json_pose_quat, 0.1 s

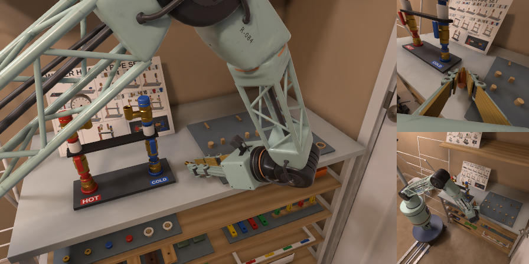R 747 -210 41, 25 84 -47, 96 -29 0, 23. Base. Camera 128 -505 623, 75 35 -55, 40 -92 -4
{"arm": {"position": [0.747, -0.210, 0.041], "rotation": [0.307, -0.689, -0.512, -0.411], "gripper": 0.023}, "base": [0.000, 0.000, 0.000]}

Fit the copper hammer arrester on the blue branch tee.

{"arm": {"position": [0.730, -0.214, 0.072], "rotation": [0.286, -0.687, -0.540, -0.393], "gripper": 0.012}}
